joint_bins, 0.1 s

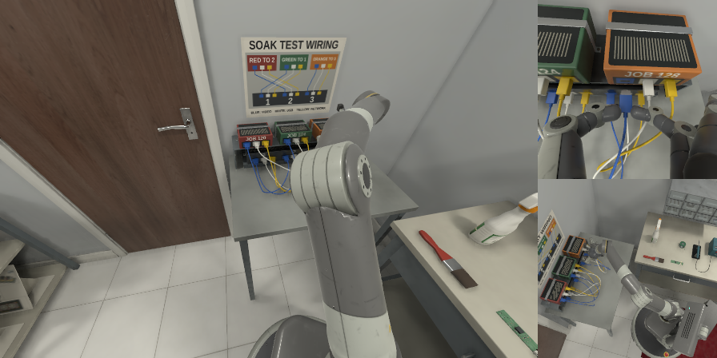R joints -48 35 -66 82 45 65 17, 801 136 140, 58 24 -78, 43 -90 3, 13, tips 0 -22 158, 30 126 156, 0 15 160, -30 123 159. Torso joints 500. Base. Head 17 41. Camera 37 206 558, 71 20 -67, 28 -96 1

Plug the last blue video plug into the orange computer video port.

129 129 129 127 128 128 128 0 128 128 128 128 128 128 128 128 128 128 128 128 128 128 128 128 128 128
